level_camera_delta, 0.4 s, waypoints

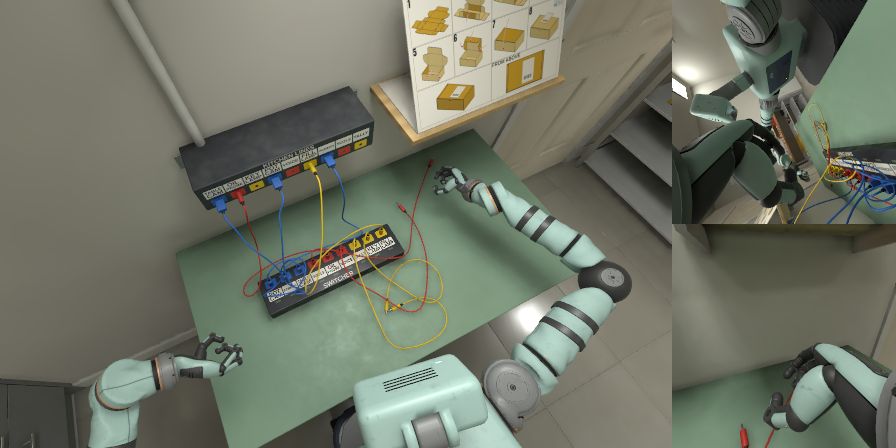R 266 851 582, -72 67 17, 23 0 97, 13, tips 14 21 90, 15 57 92, 5 37 62. L -244 732 115, 36 50 79, -91 0 41, 13, tips 14 -21 90, 14 -57 91, 5 -37 62. Base. Camera 1806, -3 88 47, 100 3 0

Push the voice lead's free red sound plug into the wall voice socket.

R497499498500500500500t500500500i500501500m500500500 L497501498500500500499t500500500i500500500m500500500 B503543500
